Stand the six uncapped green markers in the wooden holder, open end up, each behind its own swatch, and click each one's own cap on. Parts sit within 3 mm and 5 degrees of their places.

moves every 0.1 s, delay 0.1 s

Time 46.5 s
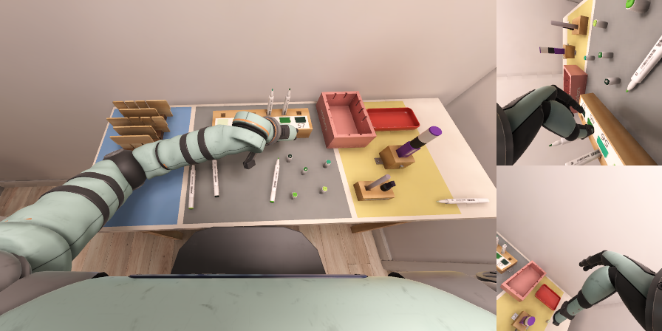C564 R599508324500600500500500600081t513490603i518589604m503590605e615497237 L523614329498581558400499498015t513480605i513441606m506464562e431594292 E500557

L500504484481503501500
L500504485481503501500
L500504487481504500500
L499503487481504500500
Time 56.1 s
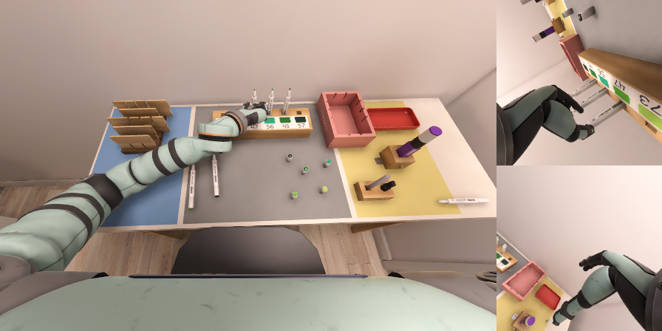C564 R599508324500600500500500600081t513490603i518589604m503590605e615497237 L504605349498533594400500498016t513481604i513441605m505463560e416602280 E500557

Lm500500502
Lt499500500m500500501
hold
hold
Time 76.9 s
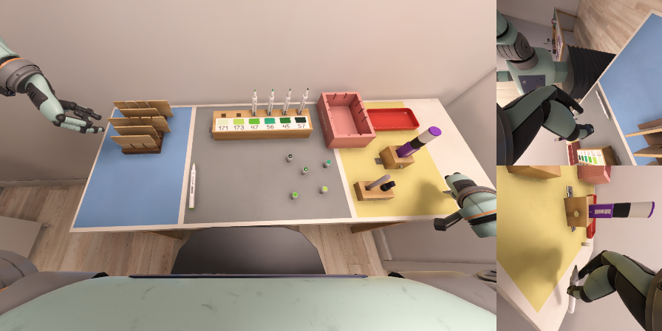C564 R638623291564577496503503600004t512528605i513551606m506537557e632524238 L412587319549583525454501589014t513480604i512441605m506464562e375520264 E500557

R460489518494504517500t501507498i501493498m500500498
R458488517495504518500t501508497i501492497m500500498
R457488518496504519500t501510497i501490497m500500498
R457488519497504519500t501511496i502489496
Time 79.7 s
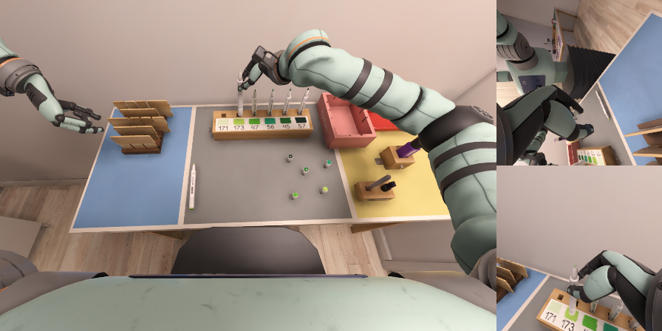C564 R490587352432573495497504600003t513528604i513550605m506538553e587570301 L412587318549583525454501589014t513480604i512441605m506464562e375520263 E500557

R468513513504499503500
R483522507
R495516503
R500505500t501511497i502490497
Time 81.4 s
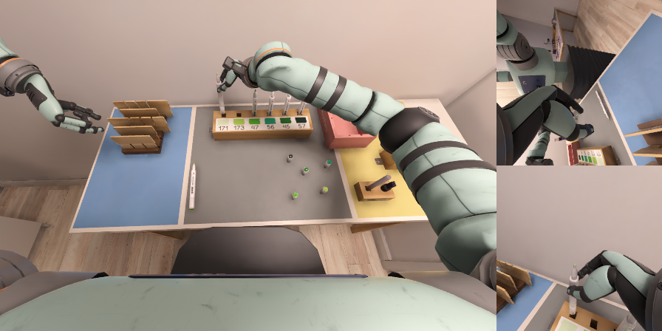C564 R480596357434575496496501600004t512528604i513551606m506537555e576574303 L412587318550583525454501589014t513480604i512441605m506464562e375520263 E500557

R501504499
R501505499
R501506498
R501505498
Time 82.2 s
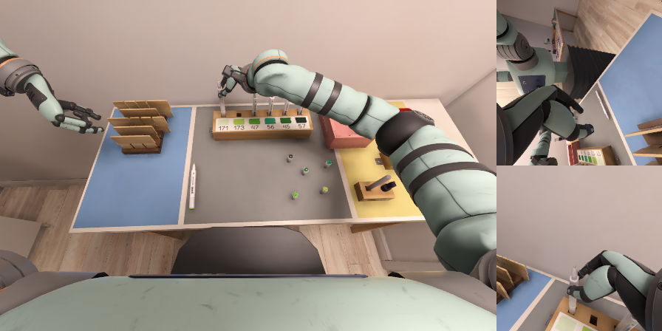C564 R480600357435576496496501600004t512528604i513551606m506537555e576576302 L412587318550583525454501589014t513480604i512441605m506464562e375520263 E500557

hold
Rt502506498
R501501499
R501508499
R501514499
R501517499
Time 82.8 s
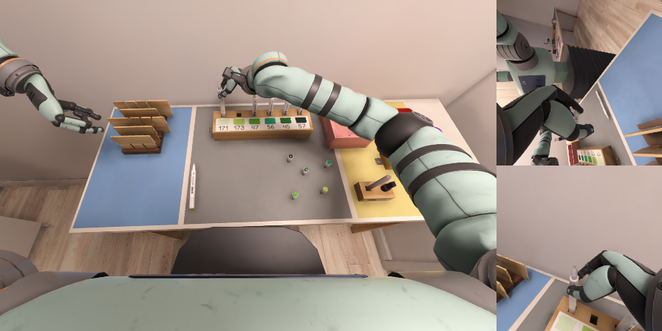C564 R480602357435576496496501600003t513528604i513551606m506537555e576578301 L412587318550583525454501589014t513480604i512441605m506464562e375520263 E500557

R501515499
R501510499
R501505498
R501501498
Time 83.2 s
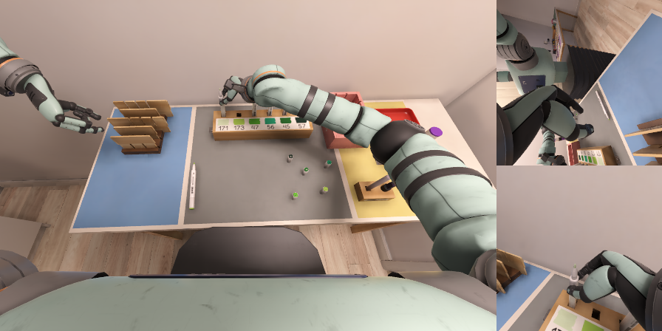C564 R480609357435576496496501600003t513528604i513551606m506537555e575581300 L412587318550583525454501589014t513480604i512441605m506464562e375520263 E500557

hold
hold
R501499499t500503499i500497499
Rt501500500i500499500
Rt500499500i500501500
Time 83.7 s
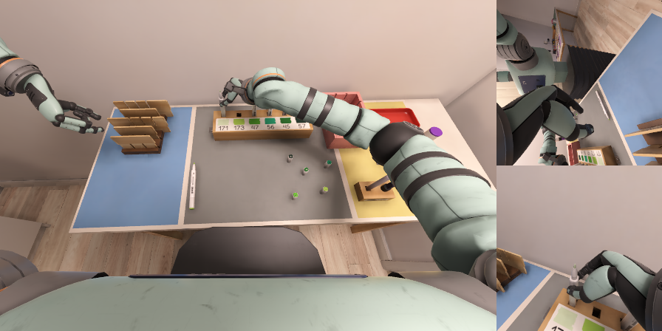C564 R480609357435576496496501600004t513527604i513551606m506537555e575581299 L412587318550583525454501589014t513480604i512441605m506464562e375520263 E500557

Rt500498500i500502500
R501497499t500498500i500502500
R501496499t500497500i500503500
R501491499t500494500i500507500m500500502
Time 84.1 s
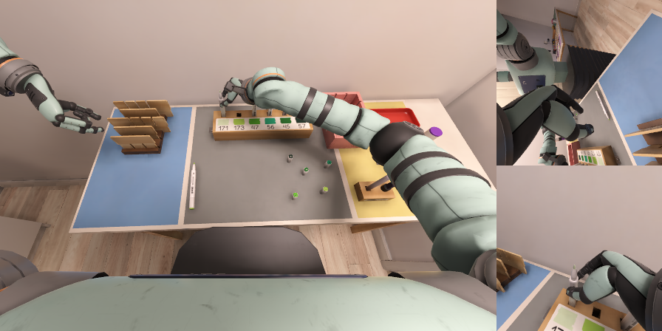C564 R480609357435576496496501600008t513525604i513554606m506537555e575581300 L412587318550583525454501589014t513480604i512441605m506464562e375520263 E500557

R501486499t500495500i500506499
R501480498i500504499m500500505e502488506
R501477499m500500505
R501484499m500500505
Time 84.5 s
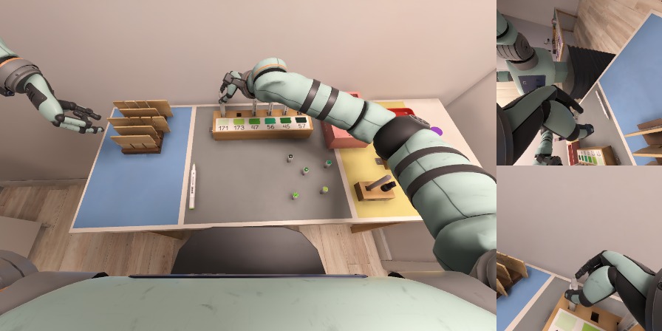C564 R480601357435576496496501600015t513520604i513559605m506537559e576576302 L412587318550583525454501589014t513480604i512441605m506464562e375520263 E500557

hold
hold
R501498499
hold
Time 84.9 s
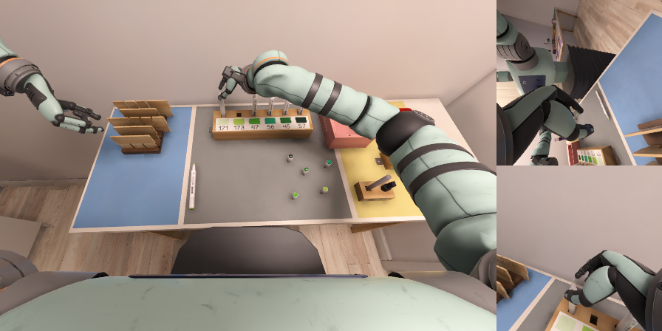C564 R480600357435576496496501600015t513520604i513559605m506537562e576576302 L412587318550583525454501589014t513480604i512441605m506464562e375520263 E500557

hold
hold
hold
hold
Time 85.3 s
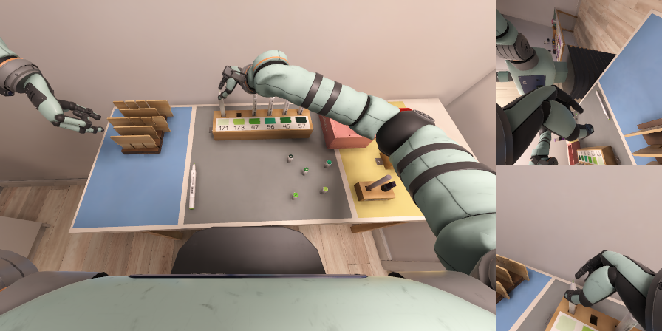C564 R480600357435576496496501600015t513520604i513559605m506537562e576576302 L412587318550583525454501589014t513480604i512441605m506464562e375520263 E500557

hold
hold
hold
hold
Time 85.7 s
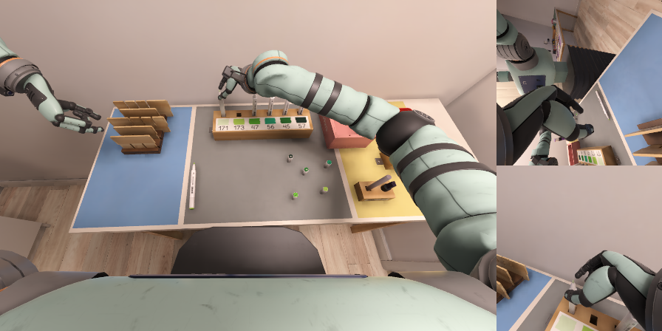C564 R480600357435576496496501600015t513520604i513559605m506537562e576576302 L412587318550583525454501589014t513480604i512441605m506464562e375520263 E500557

hold
hold
R499489500504495499500
R498481500507490497500
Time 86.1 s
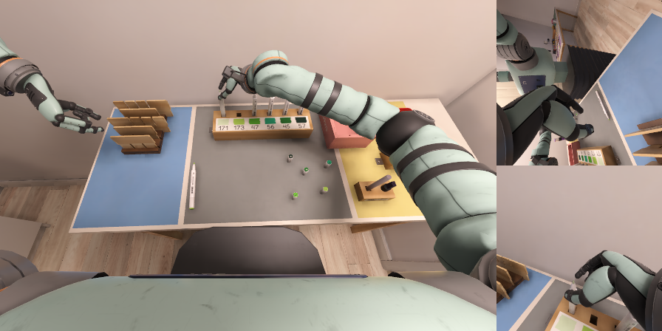C564 R479598357436577496493499600015t513520604i513559605m506537562e576575302 L412587318550583525454501589014t513480604i512441605m506464562e375520263 E500557

R498481499508487495500
R497484497508485495500
R495487495508485495500i499499500
R494489493507485494500
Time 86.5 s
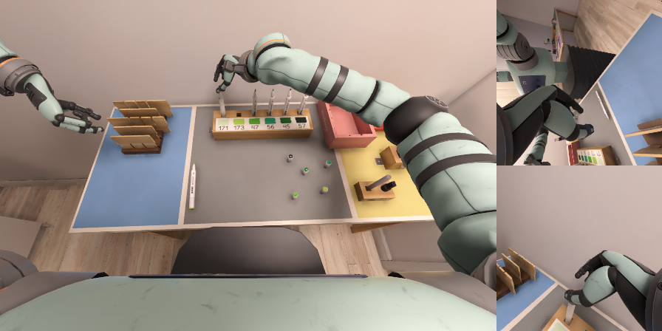C564 R478592356443582493471488595015t513520604i513559605m506537562e576568305 L412587318550583525454501589014t513480604i512441605m506464562e375520263 E500557

R494491491507484494500
R494493489507484495500
R493496487506485495500
R492498485505484494500
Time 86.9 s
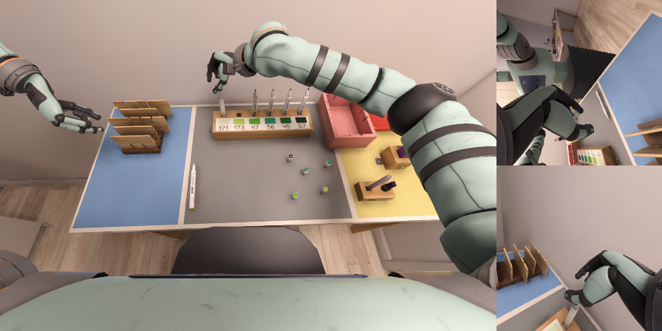C564 R475590352453588489449483584015t513520604i512559605m506537562e575563307 L412587318550583525454501589014t513480604i512441605m506464562e375520263 E500557

R491501483505484494500
R491503481504484494500
R490506479503483494500
R490507477503483495500
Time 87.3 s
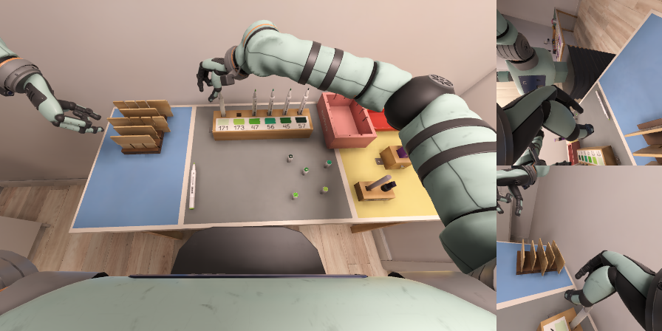C564 R470592344465592485428484567015t513520604i512559605m506537562e572561308 L412587318550583525454501589014t513480604i512441605m506464562e375520263 E500557

R490510475503483495500
R489513474502483494500
R489514473501483495500
R489516471501483495500
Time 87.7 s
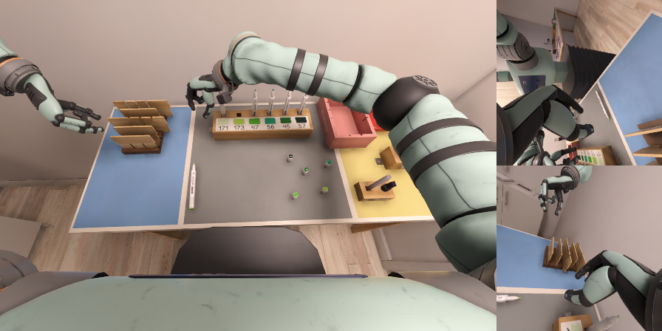C564 R466598333477595480412488545015t513520604i512559605m506537562e567563308 L412587318550583525454501589014t513480604i512441605m506464562e375520263 E500557

R489519470501483495500
R489520470500483496500
R489522470499483496500
R490525470498483496500
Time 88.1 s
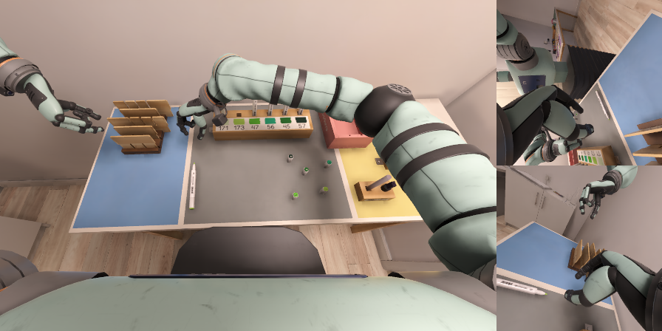C564 R461608320489597476402494521015t513520604i512559605m506537562e559568307 L412587318549583525454501589014t513480604i512441605m506464562e375520263 E500557

R490526470497483497500
R490526472497483497500
R493527479498486498500
R496525485498490499500
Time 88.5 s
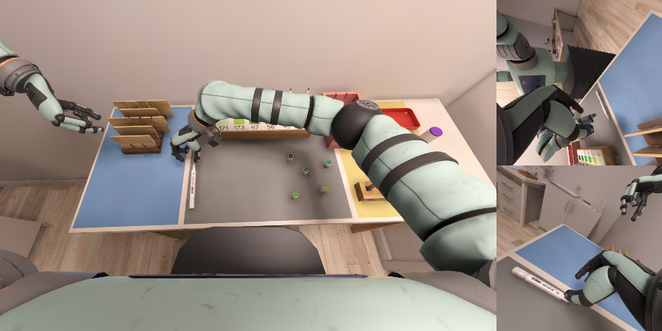C564 R457621308500596471400499496015t513520604i512559605m506537562e550575304 L412587318550583525454501589014t513480604i512441605m506464562e376520263 E500557

R499514492499495499500
R501503497
hold
hold
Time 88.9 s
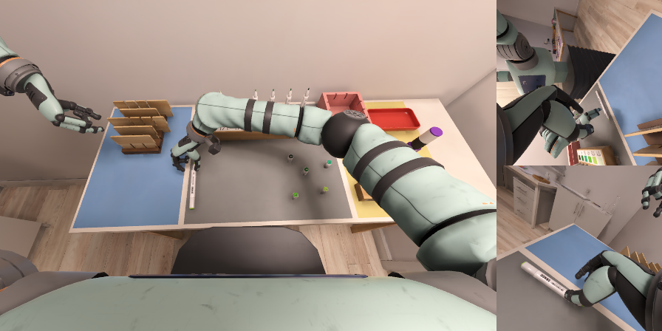C564 R457625306502595470400500492015t513520604i512559605m506537562e548577303 L412587318550583525454501589014t513480604i512441605m506464562e376520263 E500557

R501508500
R501518500
R501520499501500500500
R501517499t500502500i500498500
